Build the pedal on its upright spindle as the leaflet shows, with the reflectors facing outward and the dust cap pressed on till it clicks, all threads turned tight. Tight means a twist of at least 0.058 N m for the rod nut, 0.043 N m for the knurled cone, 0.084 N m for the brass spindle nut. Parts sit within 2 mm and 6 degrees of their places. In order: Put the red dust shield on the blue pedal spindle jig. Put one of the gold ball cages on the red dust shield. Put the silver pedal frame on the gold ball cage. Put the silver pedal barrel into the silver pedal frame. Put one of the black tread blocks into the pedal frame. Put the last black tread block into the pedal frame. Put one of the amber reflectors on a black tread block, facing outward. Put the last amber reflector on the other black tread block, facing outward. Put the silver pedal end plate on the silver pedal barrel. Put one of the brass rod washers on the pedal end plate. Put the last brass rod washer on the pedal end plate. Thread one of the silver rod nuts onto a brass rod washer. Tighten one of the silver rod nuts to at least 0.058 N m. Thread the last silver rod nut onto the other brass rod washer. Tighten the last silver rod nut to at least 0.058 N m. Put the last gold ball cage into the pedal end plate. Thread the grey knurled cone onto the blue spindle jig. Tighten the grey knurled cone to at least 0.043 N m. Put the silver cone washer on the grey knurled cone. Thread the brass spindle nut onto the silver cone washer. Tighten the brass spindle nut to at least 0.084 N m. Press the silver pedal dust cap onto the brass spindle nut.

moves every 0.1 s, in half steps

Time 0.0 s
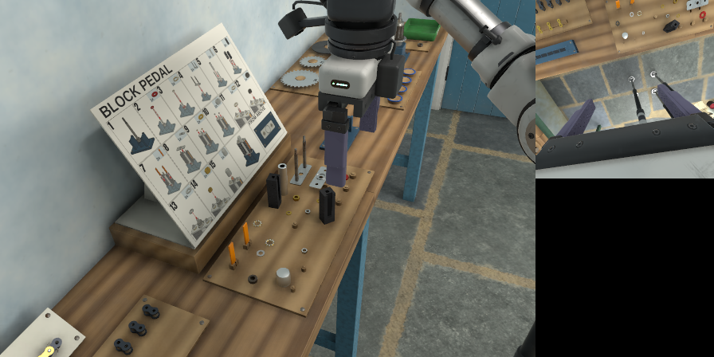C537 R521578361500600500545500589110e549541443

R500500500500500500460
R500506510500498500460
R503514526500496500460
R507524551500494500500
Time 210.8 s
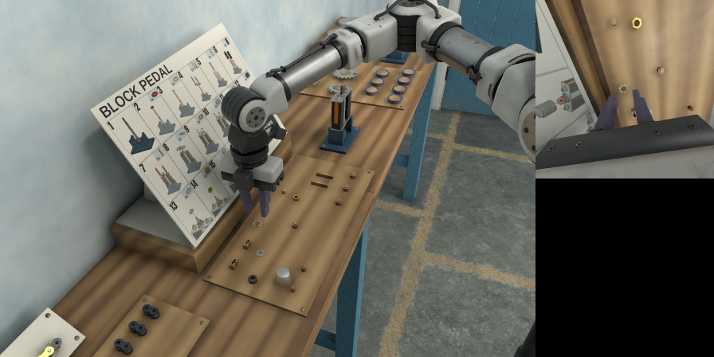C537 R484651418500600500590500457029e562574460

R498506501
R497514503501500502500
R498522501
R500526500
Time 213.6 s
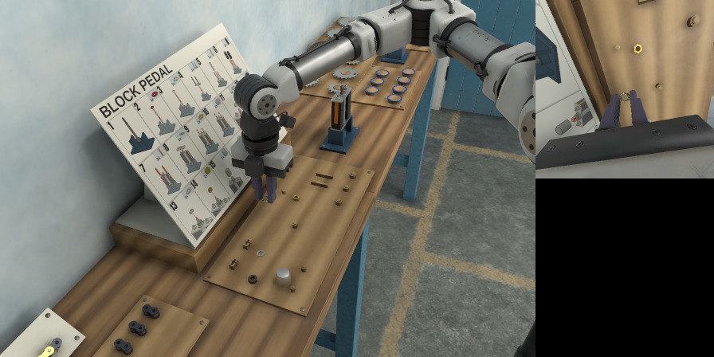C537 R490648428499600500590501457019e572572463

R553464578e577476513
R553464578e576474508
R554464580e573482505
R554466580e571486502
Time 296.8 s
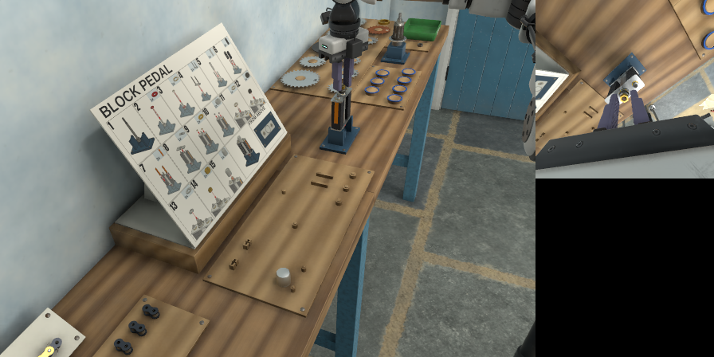C537 R537624497500600500576500565022e619570462

R499500498500394500500
R500500500499394498500e498506501
R500500500499394498500
R500500500500394500500e503508500
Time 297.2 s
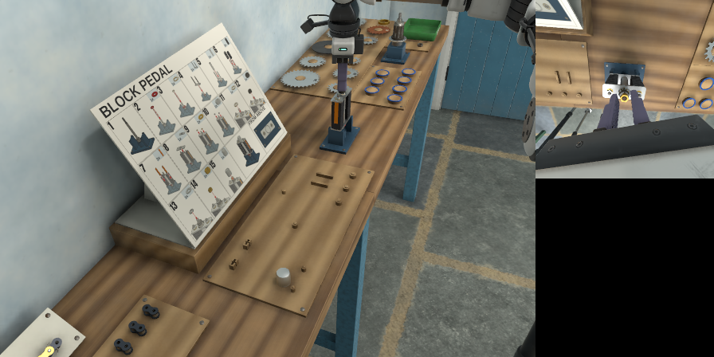C537 R536624497500600500505500600022e619572462

R500500500500394500500
R500500500500394500500e498506501
R500500500500394500500
R500500500500394500500e500502500
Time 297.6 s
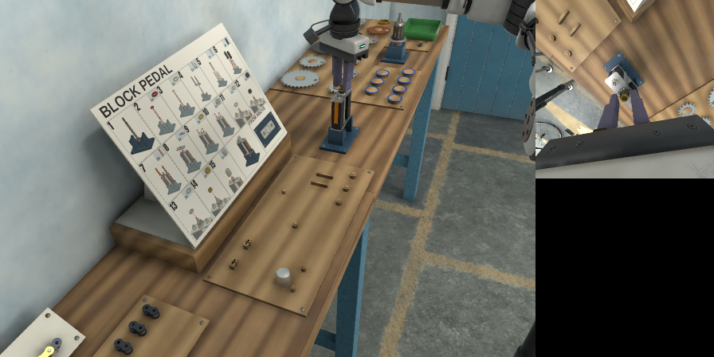C537 R536624497500600500432500573022e620574463

R500500500502394499500
R500500500502394499500
R500500500499392498500e498508501
R500500500499392498500
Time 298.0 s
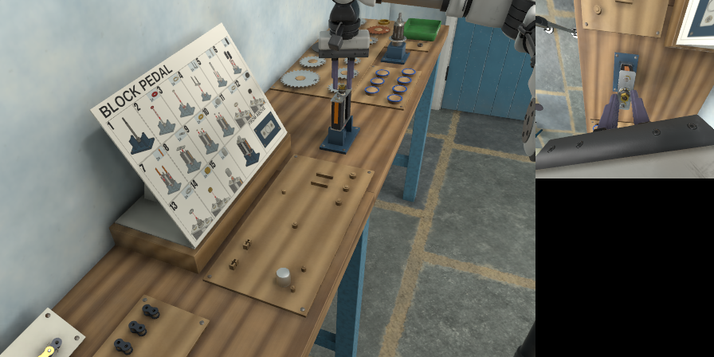C537 R536624497500600500400500501022e619575463

R500500500500402500500e500500500
R500500500500440500500
R500500500500478500500
hold
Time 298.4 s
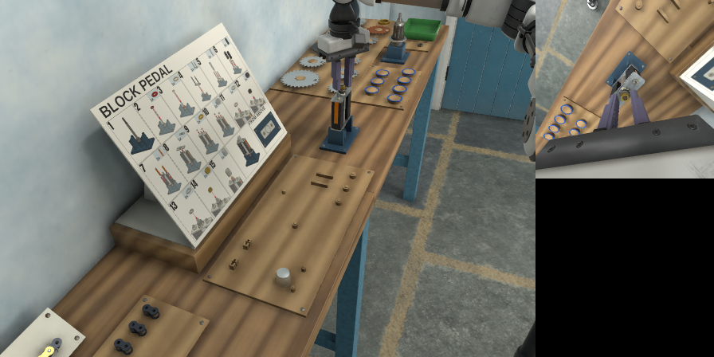C537 R536624497500600500411500455022e619575463

hold
R500500500500502500495
hold
R500500500500500500500
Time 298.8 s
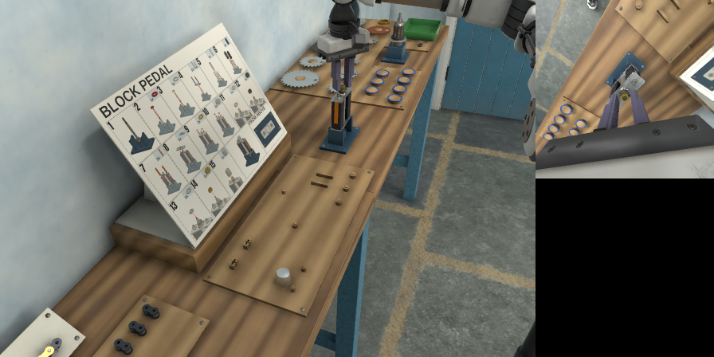C537 R536624497500600500410500455019e619575463

R500500500500500500495
R500500500500500500495
R500500500500500500496
hold
R500500500500500500496
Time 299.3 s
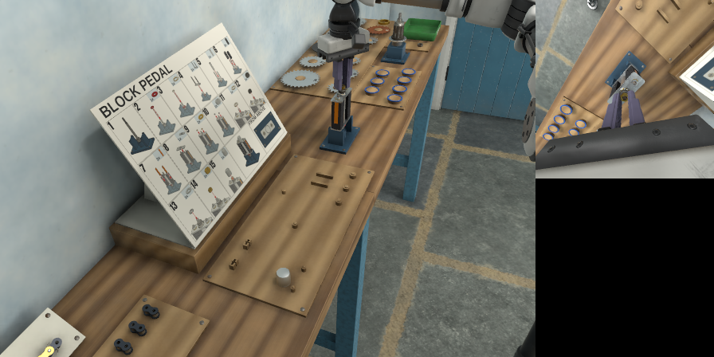C537 R536624497500600500411500455013e619575463

R500500500500506500500
R500500500500544500500
R500500500500586500500e502494499
R500500500500604500500
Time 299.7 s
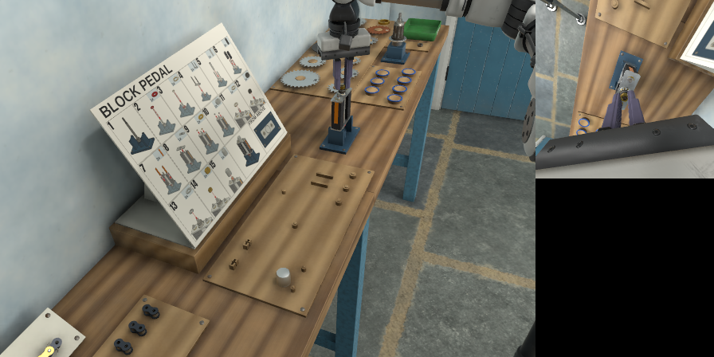C537 R536624497500600500401500487013e619575463

R500500500500606500500e502492499
R500500500501606502500
R500500500501606502500e500496500
R500500500500606500500
